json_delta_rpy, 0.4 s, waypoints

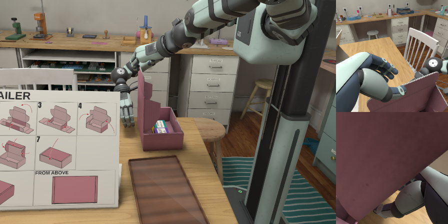R 526 22 786, -22 24 -95, 0 97 24, 52, tips 13 7 104, 18 72 105, 3 72 105, -11 72 102. L 486 80 1034, 6 -71 -70, -100 -9 0, 26, tips 13 -20 104, 18 -59 106, 4 -58 106, -11 -60 102. Base. Camera 514 985 1271, -12 -90 -41, -99 10 6

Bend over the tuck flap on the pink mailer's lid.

{"right": {"position": {"x": -2.8, "y": -1.5, "z": 1.0}, "grip": 0.66, "thumb": {"thumb_x": -0.6, "thumb_y": 0.3, "thumb_z": 0.0}, "index": {"index_x": -0.1, "index_y": -0.6, "index_z": 0.0}, "middle": {"middle_x": 0.1, "middle_y": 0.0, "middle_z": 0.0}, "ring": {"ring_x": 0.0, "ring_y": -0.6, "ring_z": 0.0}}, "left": {"position": {"x": 0.4, "y": -2.1, "z": -5.2}, "thumb": {"thumb_x": -0.3, "thumb_y": 0.0, "thumb_z": 0.1}, "index": {"index_x": 0.0, "index_y": -0.2, "index_z": 0.0}, "middle": {"middle_x": 0.0, "middle_y": 0.1, "middle_z": 0.0}, "ring": {"ring_x": 0.0, "ring_y": 0.1, "ring_z": 0.0}}, "base": {"forward": 0.1, "left": -0.1, "turn_left": 0.0}}
